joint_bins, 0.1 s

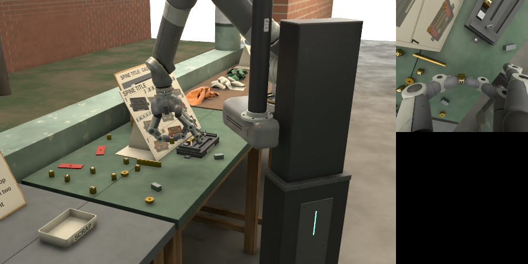R joints -91 38 -45 126 27 45 113, 311 301 908, -3 -12 -99, -28 -95 13, 12, tips 0 -20 157, 30 99 175, 0 15 160, -30 97 175. Torso joints 817. Base. Camera -1040 677 1462, 88 -31 -35, -33 -94 0

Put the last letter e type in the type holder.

140 133 125 123 127 136 128 0 128 128 128 128 127 128 128 128 128 128 128 128 128 128 128 128
